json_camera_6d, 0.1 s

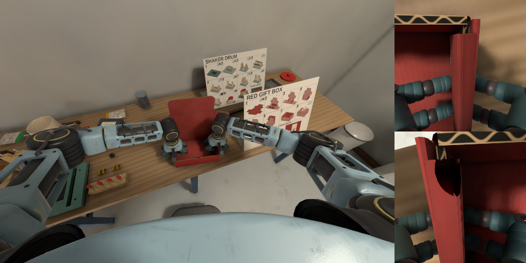R 96 91 715, 0 56 83, -99 10 -7, 5, tips 19 -13 107, 19 8 105, -19 9 105, -19 -11 105. L -116 115 688, -4 56 83, -99 10 -12, 13, tips 19 14 106, 19 -15 105, -19 -15 105, -19 11 103. Base. Head -5 56. Camera 650, 0 -56 -83
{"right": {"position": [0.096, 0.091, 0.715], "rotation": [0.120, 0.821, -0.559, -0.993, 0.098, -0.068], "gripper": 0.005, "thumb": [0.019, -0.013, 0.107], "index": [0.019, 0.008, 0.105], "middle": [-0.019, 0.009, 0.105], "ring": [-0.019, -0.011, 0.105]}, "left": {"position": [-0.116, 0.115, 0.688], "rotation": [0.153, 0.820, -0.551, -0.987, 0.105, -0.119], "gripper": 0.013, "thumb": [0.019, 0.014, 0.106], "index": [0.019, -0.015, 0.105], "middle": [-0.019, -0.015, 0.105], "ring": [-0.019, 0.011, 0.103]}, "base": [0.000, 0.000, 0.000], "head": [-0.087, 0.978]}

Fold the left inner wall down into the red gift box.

{"right": {"position": [0.097, 0.097, 0.723], "rotation": [0.118, 0.817, -0.565, -0.993, 0.100, -0.064], "gripper": 0.000, "thumb": [0.019, -0.011, 0.106], "index": [0.019, 0.004, 0.102], "middle": [-0.019, 0.001, 0.099], "ring": [-0.019, -0.004, 0.100]}, "left": {"position": [-0.117, 0.116, 0.690], "rotation": [0.146, 0.819, -0.555, -0.989, 0.106, -0.103], "gripper": 0.000, "thumb": [0.019, 0.009, 0.101], "index": [0.019, -0.004, 0.097], "middle": [-0.019, -0.005, 0.098], "ring": [-0.019, 0.004, 0.098]}, "base": [0.000, 0.000, 0.000], "head": [-0.087, 0.978]}
